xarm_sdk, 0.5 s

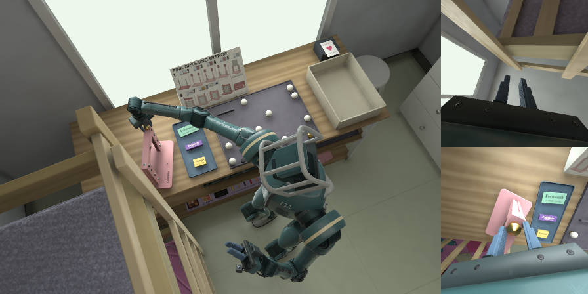R 415 -675 289, 0 0 -100, -99 -13 0, 35. L 395 89 567, 44 -57 69, 24 82 53, 20. Base. Camera 452 251 1800, -17 -37 -91, -84 53 -6
right.set_servo_cartesian([415.0, -675.2, 289.2, -180.0, -0.1, -82.6])
right.set_gripper_position(274)
left.set_servo_cartesian([395.1, 89.3, 566.9, 37.5, 30.0, 4.6])
left.set_gripper_position(157)
base.move(0.0, 0.0, 0.0)

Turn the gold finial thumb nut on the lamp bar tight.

right.set_servo_cartesian([414.7, -675.3, 289.1, -180.0, -0.1, -21.1])
left.set_servo_cartesian([395.2, 89.3, 567.0, 37.5, 30.0, 4.6])
base.move(-0.1, 0.2, 0.0)
